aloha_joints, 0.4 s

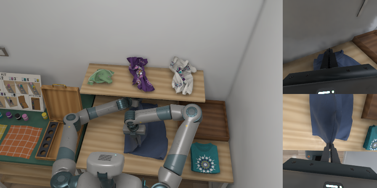R joints 113 24 -103 123 -74 84 -82, 454 -88 195, 0 -14 -99, -5 -99 14, 7. L joints 80 16 -89 75 44 -39 62, 866 -61 117, 70 -44 -57, -38 -90 22, 3. Torso joints 641. Base. Camera -360 -208 1637, 64 7 -76, 10 -99 -1
[1.388, 0.279, -1.558, 1.314, 0.762, -0.683, 1.089, 0.02, 1.967, 0.412, -1.798, 2.151, -1.287, 1.469, -1.425, 0.05, 0.641, 0.000, 0.000, 0.000]

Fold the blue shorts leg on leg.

[1.372, 0.176, -1.549, 1.197, 0.778, -0.687, 1.099, 0.00, 1.954, 0.459, -1.900, 2.200, -1.354, 1.543, -1.472, 0.05, 0.641, 0.000, 0.000, 0.000]
